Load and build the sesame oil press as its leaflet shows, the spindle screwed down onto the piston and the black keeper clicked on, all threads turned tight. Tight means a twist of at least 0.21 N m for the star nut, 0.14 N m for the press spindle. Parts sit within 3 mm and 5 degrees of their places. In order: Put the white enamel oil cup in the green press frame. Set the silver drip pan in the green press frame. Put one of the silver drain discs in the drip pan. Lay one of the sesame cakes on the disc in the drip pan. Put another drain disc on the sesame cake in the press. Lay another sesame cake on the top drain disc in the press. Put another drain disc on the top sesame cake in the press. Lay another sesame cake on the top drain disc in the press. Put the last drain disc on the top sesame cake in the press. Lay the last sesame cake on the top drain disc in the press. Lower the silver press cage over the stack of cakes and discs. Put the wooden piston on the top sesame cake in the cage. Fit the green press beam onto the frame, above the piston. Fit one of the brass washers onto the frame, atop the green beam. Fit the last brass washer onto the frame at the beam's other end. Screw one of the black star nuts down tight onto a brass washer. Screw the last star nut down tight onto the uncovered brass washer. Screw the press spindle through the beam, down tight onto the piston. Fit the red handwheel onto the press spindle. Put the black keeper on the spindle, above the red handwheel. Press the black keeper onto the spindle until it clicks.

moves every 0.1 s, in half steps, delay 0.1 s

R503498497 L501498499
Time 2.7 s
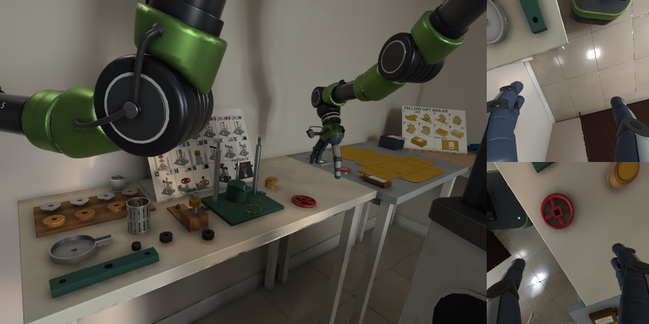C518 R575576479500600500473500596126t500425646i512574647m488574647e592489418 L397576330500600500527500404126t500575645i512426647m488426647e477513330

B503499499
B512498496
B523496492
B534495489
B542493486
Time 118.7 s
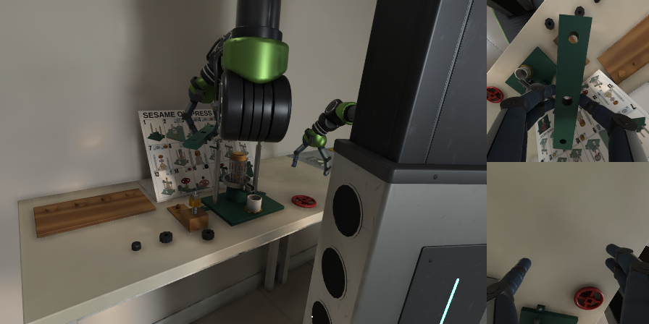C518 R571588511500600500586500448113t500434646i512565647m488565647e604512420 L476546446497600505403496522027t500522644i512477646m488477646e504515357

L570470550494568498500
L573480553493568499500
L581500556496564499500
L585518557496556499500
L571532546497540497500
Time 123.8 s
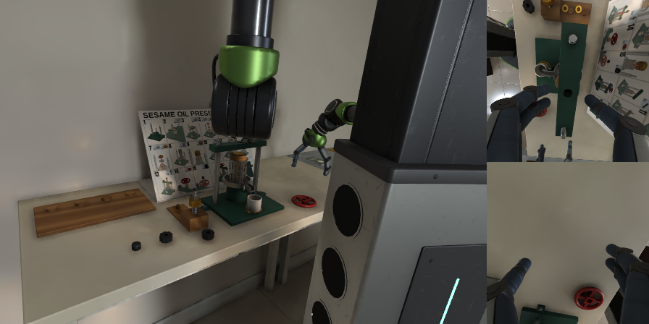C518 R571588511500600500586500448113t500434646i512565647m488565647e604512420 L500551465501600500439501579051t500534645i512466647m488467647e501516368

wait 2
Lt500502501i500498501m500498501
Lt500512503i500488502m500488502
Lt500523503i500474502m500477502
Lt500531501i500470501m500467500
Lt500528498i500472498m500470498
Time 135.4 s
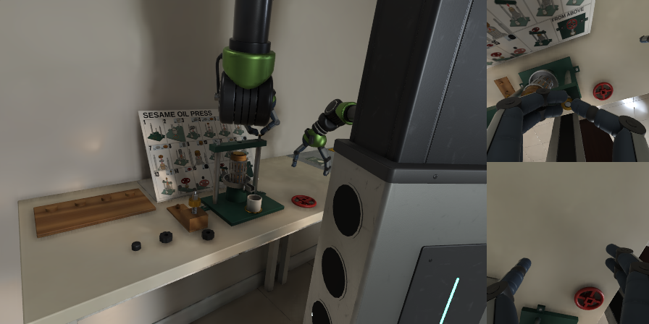C518 R571588511500600500586500448113t500434646i512565647m488565647e604512420 L516552478501600500597500526007t500512629i512491629m488487631e501515389

hold
L501502498
hold
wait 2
Lt500499499m500503499
Lt500501500m500501500
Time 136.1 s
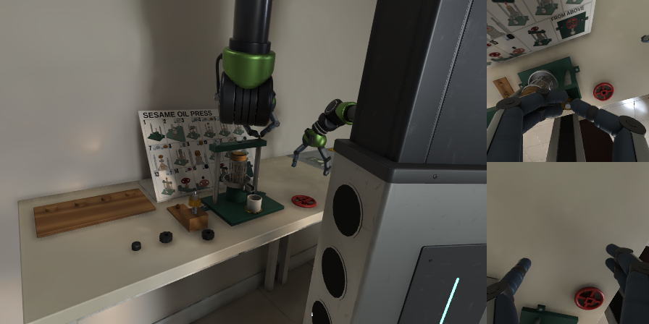C518 R571588511500600500586500448113t500434646i512565647m488565647e604512420 L516554478501600500597500526007t500512629i512491629m488487631e501515389

Lt500502500i500498500m500498500
Lt500503500i500497500m500497500
Lt500507500i500491500m500492499
Lt500508501i500490501
Lt500506500
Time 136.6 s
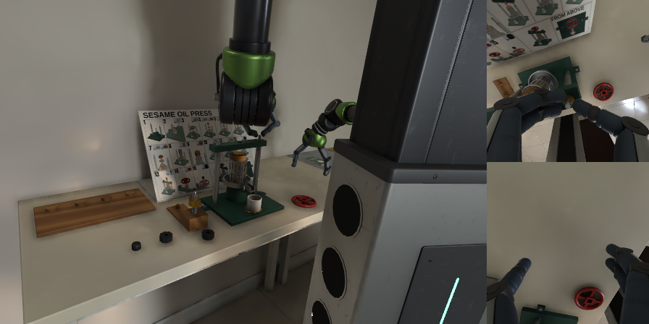C518 R571588511500600500586500448113t500434646i512565647m488565647e604512420 L516554478501600500597500526013t500516629i512488629m488484631e501515389

Lt500503500i500495501m500498500
hold
hold
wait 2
L500482497t500499500i500501500m500501500
L501462496t500497498i500502499m500502499
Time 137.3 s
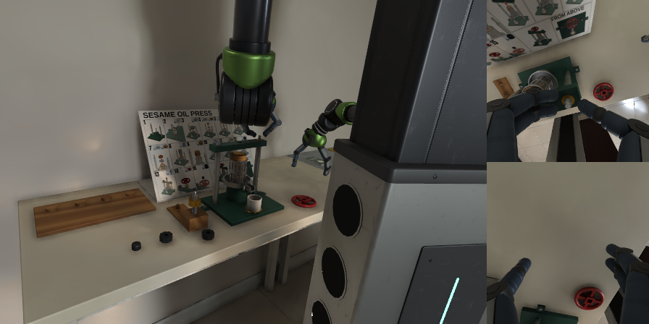C518 R571588511500600500586500448113t500434646i512565647m488565647e604512420 L516553478501600500597500526025t500522629i512479630m488479630e501515389

L508440494500492500500t500499500i500501500m500501500
L515430491500484500500t500497499i500502499m500502499
L514434493500478500500t500500501i500500501m500500501
L504448498500478500500t500498500i500502500m500502500
L493476502500482500500t500501501i500499501m500499501
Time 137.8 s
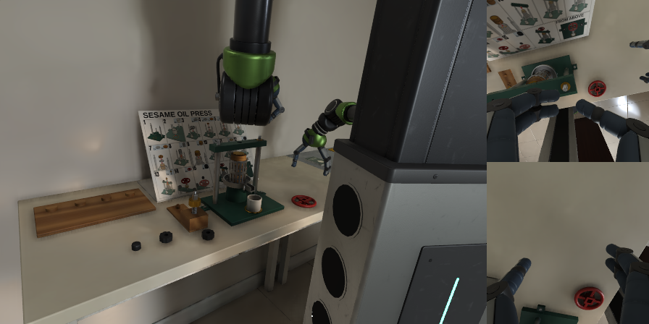C518 R571588511500600500586500448113t500434646i512565647m488565647e604512420 L518541477501600500594500534021t500519629i512481630m488481630e502515389

L486500504500486500500i500501500m500501500
L487512503
hold
hold
hold
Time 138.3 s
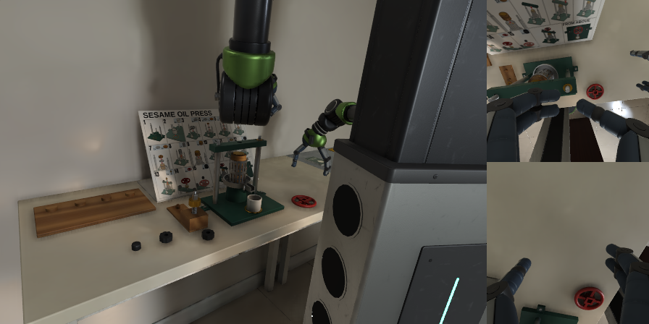C518 R571588511500600500586500448113t500434646i512565647m488565647e604512420 L516541478501600500591500542021t500520629i512482630m488482630e501515389

hold
B496501501
B486502505
B471505510
B457507514
B447509517
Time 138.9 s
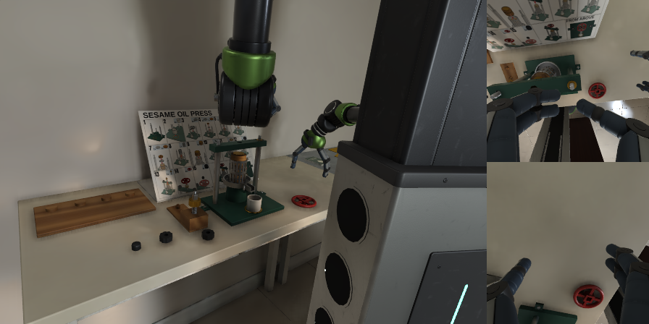C518 R569589507500600499586499450113t500434646i512565647m488565647e604512415 L514542473500600499590500543021t500520629i512482630m488482630e501515383

B442509519
B442509520
B449508518
B460506514
B474504509
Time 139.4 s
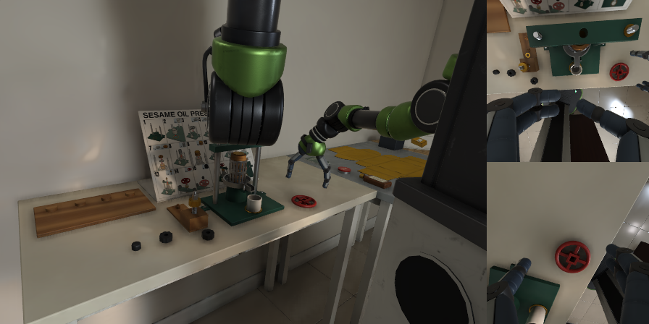C518 R560587475500600500590500455113t500434646i512565647m488565647e601512388 L508540437501600501587499549021t500520629i512482630m488482630e501515350

hold
hold
hold
hold
hold
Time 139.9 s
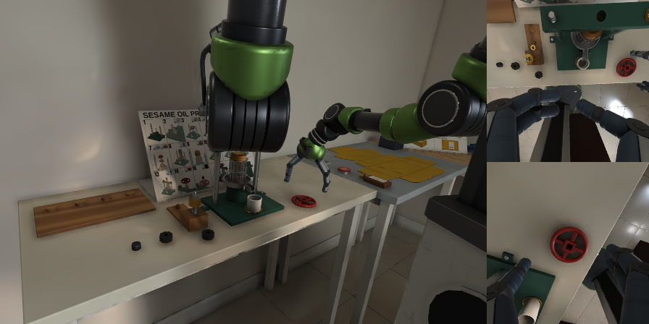C518 R558588471500600500590500457113t500434646i512565647m488565647e600512383 L507541432501600500587500550021t500520629i512482630m488482630e501515342

hold
hold
hold
hold
hold
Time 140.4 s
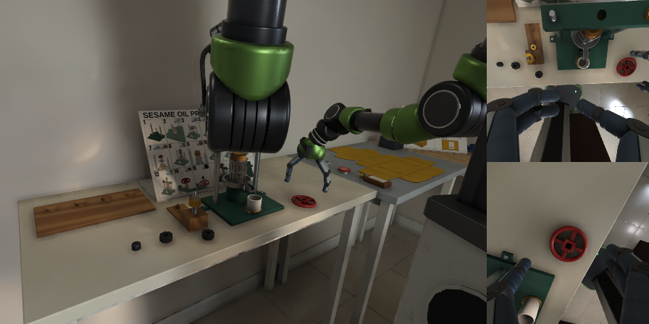C518 R559588469500600500590500457113t500434646i512565647m488565647e600512382 L507541431500600500587500550021t500520629i512482630m488482630e501515342

hold
hold
hold
R504484493 L494482494
R507476490 L480470494
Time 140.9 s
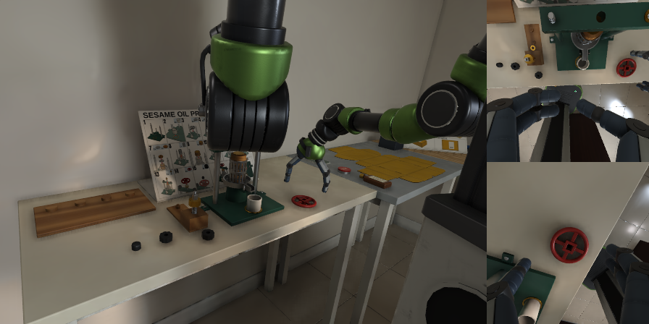C518 R558588470500600500590500457113t500434646i512565647m488565647e600512383 L507541432501600500587500550021t500520629i512482630m488482630e501515342

R514484483 L448472496
R516504479 L417488493500502500500
R510536487 L390514491
R499556501 L380538490
R490562510 L378560491501502501500
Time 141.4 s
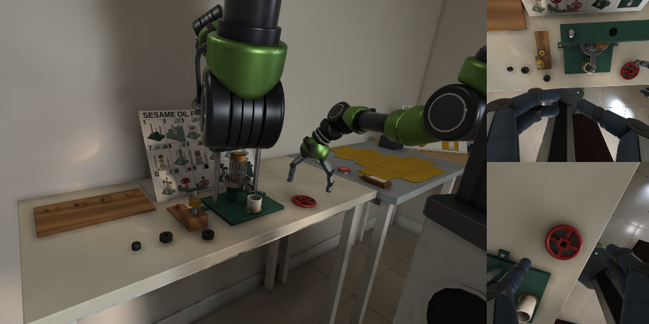C518 R561588467500600500590500457113t500434646i512565647m488565647e602513379 L495538431501600500587499549021t500520629i512482630m488482630e498515344

R490554510 L385576493
R494534506 L400592496501504501500
L414606496
L434618496
L452628494500502503500
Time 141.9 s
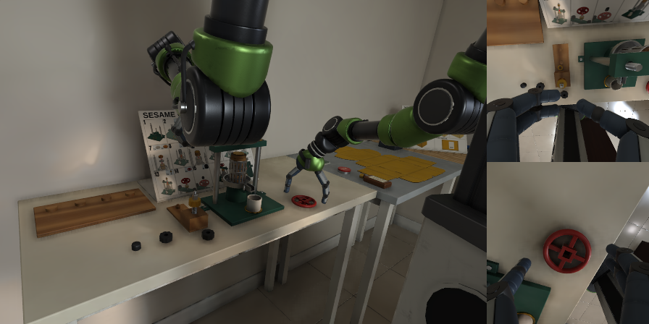C518 R559598469500600500590499457113t500434646i512565647m488565647e600511385 L471555430501600501588499548021t500520629i512482630m488482630e493514345

L470634496
L484636496500504503500
L496636496
L503630497
L507608496
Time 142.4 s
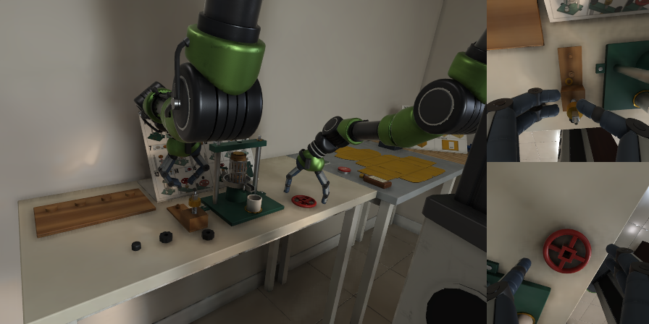C518 R559598469500600500590500457113t500434646i512565647m488565647e600511385 L464583429500600500589500546021t500520629i512482630m488482630e491513347

L506578497
L506544497
hold
hold
hold
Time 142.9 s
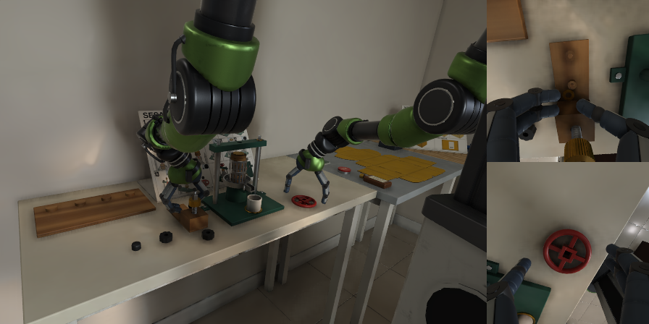C518 R559598469500600500590500457113t500434646i512565647m488565647e600511385 L465600429500600500589500546021t500520629i512482630m488482630e489512351

L500510500500502500500
L497520503500504500500
L497526503
L499524501500504500500
L500520500
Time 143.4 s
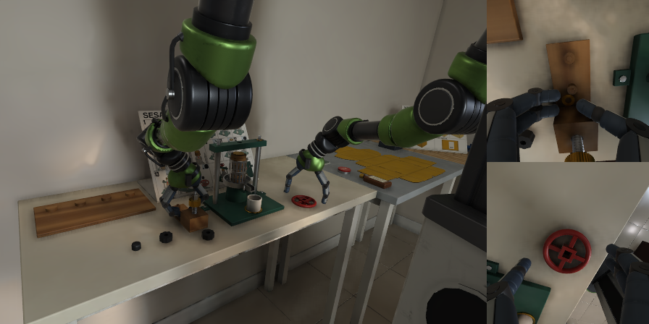C518 R559598469500600500590500457113t500434646i512565647m488565647e600511385 L465603430500600500590500544021t500520629i512482630m488482630e488511353

L500518500
L500512497
hold
Lt500500501
hold
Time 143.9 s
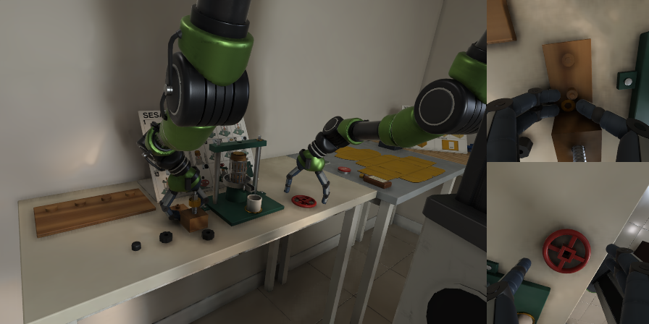C518 R559598469500600500590500457113t500434646i512565647m488565647e600511385 L465606430500600500590500543021t500520628i512482630m488482630e486510355

hold
Lt500496501i500505500m500505500
L500502497
Li500505500m500505500
Lt500496501i500505500m500505500
Lt500496501
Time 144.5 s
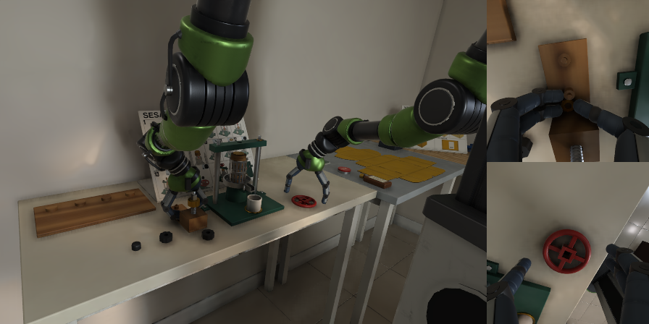C518 R559598469500600500590500457113t500434646i512565647m488565647e600511385 L465606430500600500590500543012t500516629i512486631m488487631e486510355

Lt500496501i500499500
L501502496t500500499i500501499m500501499
Lt500499498i500503498m500503498
hold
Lt500498499
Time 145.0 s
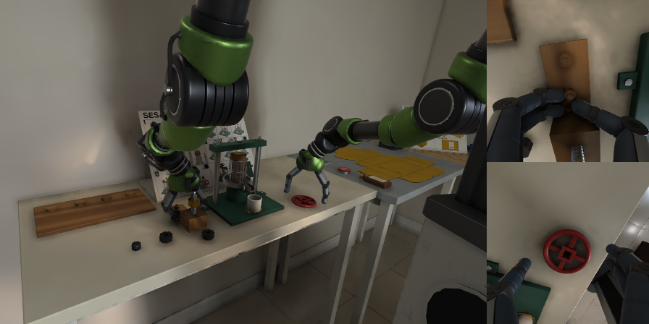C518 R559598469500600500590500457113t500434646i512565647m488565647e600511385 L464606430500600500590500543009t500514628i512488630m488488631e486510355

Lm500503499
Li500502500
L501498496
L501492496
L501486496
L501478499
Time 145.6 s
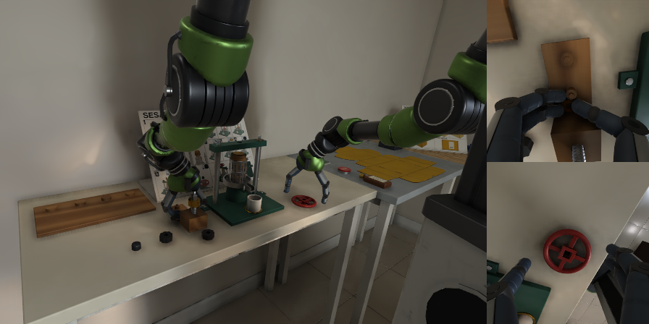C518 R559598469500600500590500457113t500434646i512565647m488565647e600511385 L464605430500600500590500543008t500514628i512489630m488488631e487511355

L501470499i500501499
L500458500
L492436503501498501500
L480410508504498501500
L472390514507496501500
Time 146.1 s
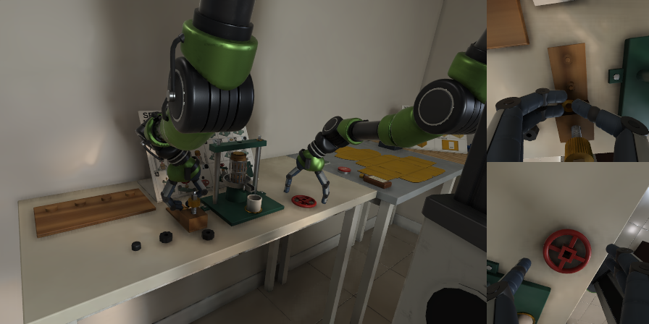C518 R559598469500600500590500457113t500434646i512565647m488565647e600511385 L464597430500600501590500544008t500514628i512490629m488488631e488512352

L469376523508496503500
L477372528508496503500
L490370533506496503500
L511372537
L535378541500496500500
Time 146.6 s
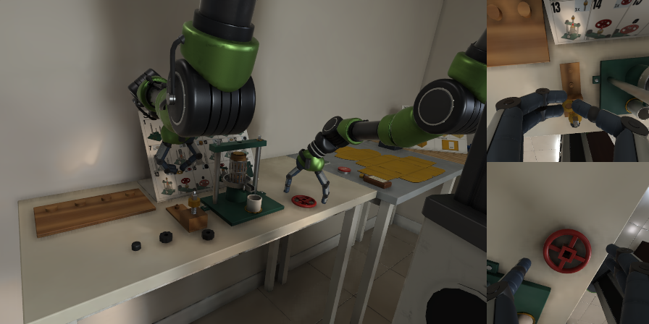C518 R559598469500600500590500457113t500434646i512565647m488565647e600511385 L459571436498600506589499546008t500514628i512490629m488488631e489512350

L558388547497496497500
L578400550494496497500
L590422554493496496500
L597448558492496497500
L588480551493498496500
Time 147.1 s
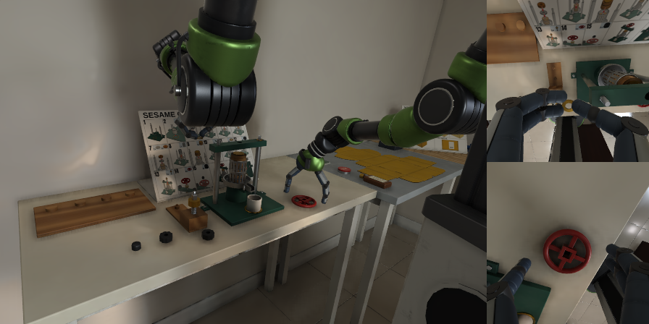C518 R559598469500600500590500457113t500434646i512565647m488565647e600511385 L473549447499600503587500549008t500514628i512490629m488488631e490510357

L564508538494498497500
L538520521
L517516509
hold
hold
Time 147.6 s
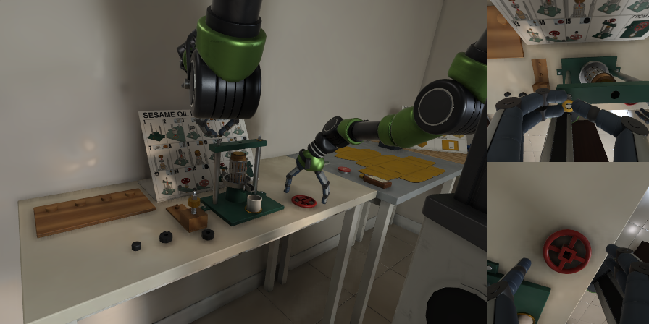C518 R559598469500600500590500457113t500434646i512565647m488565647e600511385 L483550454500600499587500550008t500514628i512490629m488488631e492508363

Lt500498500m500504498
hold
L501500499
L500508500
L499514499
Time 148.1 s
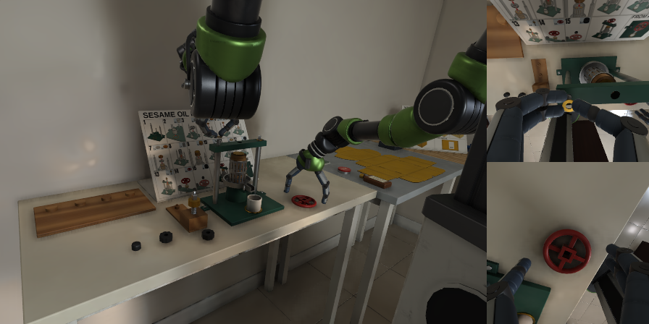C518 R559598469500600500590500457113t500434646i512565647m488565647e600511385 L483551454500600500587500550008t500514629i512490629m488488631e492508363

L499516499
L500512497
L500508497
L501504499501500501500
L501502499t500497499i500501500m500503499
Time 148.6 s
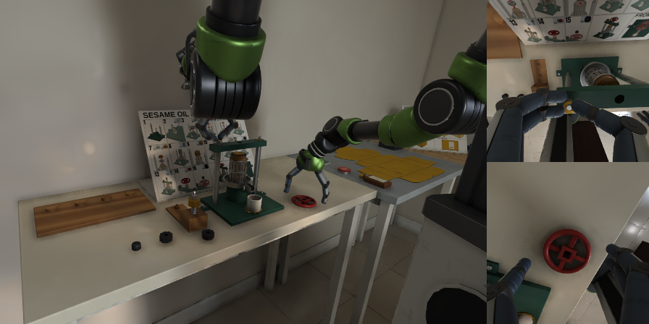C518 R559598469500600500590500457113t500434646i512565647m488565647e600511385 L483554454500600500587500550006t500513629i512490629m488489630e492509362

Lt500499499m500502499
Lt500499500i500500501
hold
Lt500501500i500499500m500501499
Lt500504500i500495500m500497500
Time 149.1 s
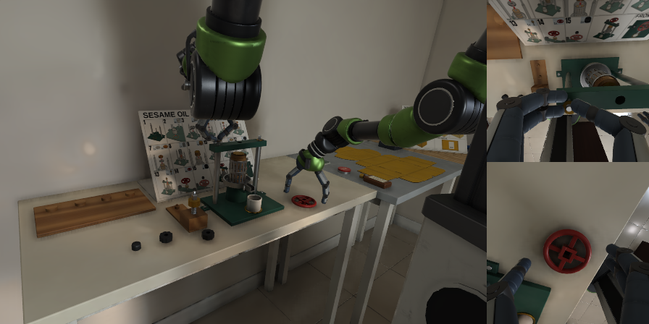C518 R559598469500600500590500457113t500434646i512565647m488565647e600511385 L483554454500600500587500550006t500513629i512491630m488489630e492509362

Lt500508500i500490500m500492500
Lt500509501i500489501m500491501
Lt500506501
Lm500496500
hold
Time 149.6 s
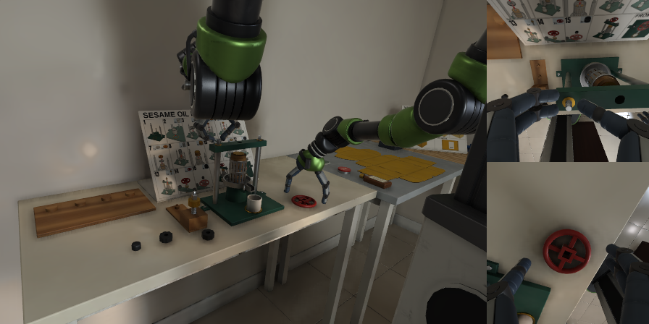C518 R559598469500600500590500457113t500434646i512565647m488565647e600511385 L483554454500600500587500550024t500522630i512480631m488480631e492509362

hold
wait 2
L500486497
L500474497
L500466497
L503466497
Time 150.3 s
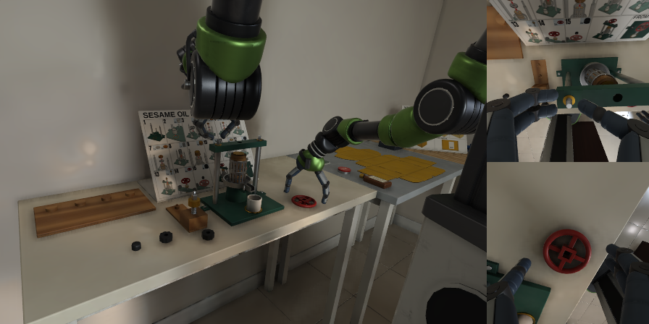C518 R559598469500600500590500457113t500434646i512565647m488565647e600511385 L483551454500600500587500550026t500522630i512479631m488479631e492509362

L503476497
L501486499
L500494497
hold
hold
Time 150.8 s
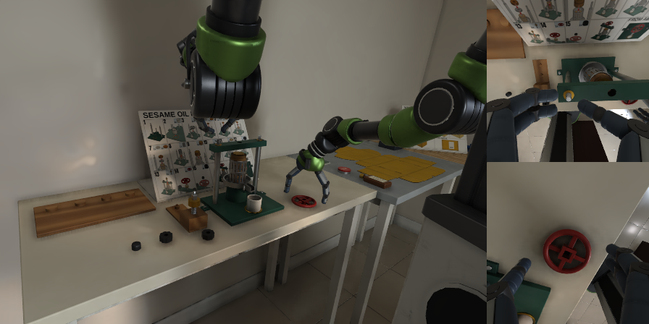C518 R559598469500600500590500457113t500434646i512565647m488565647e600511385 L483548454500600500587500550026t500522630i512479631m488479631e492508363

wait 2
Lt500507506i500494506m500494506
Lt500523515i500478515m500478515
Lt500541516i500459516m500459516
Lt500542510i500455509m500455509
hold
Lt500516498i500484498m500484498
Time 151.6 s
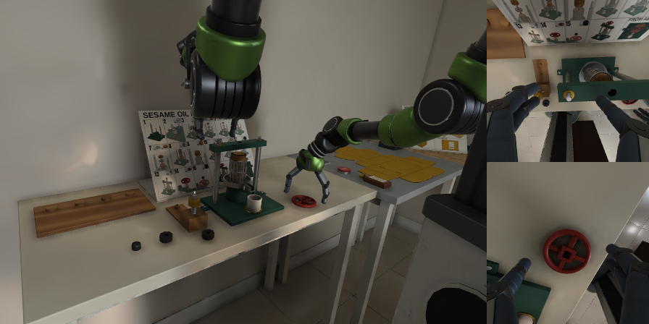C518 R559598469500600500590500457113t500434646i512565647m488565647e600511385 L483548454500600500587500550100t500559647i512442648m488442648e492508363

hold
hold
L501484490t500496500i500504500m500505500
L500474477500498500500t500488500i500512500m500513500
L500480446500492500500t500488500i500512500
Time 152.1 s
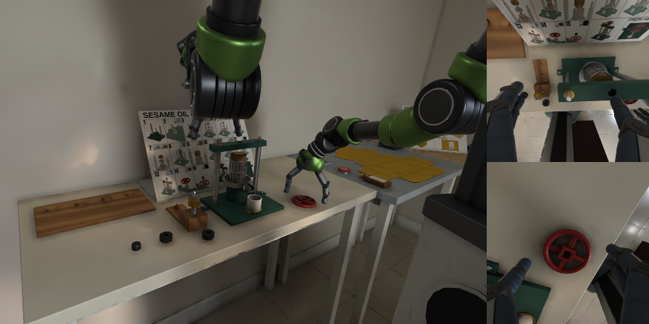C518 R559598469500600500590500457113t500434646i512565647m488565647e600511385 L483547453500600500587500550126t500574645i512427647m488428647e492508363

L502500417500484500500t500489500i500511500m500511500
L503534398500476500500t500489500i500511500m500512500
L504564397500472500500t500488500i500511500m500512500
L504590405500470500500t500489500i500511500m500512500
L504606417500470500500t500489500i500511500m500512500
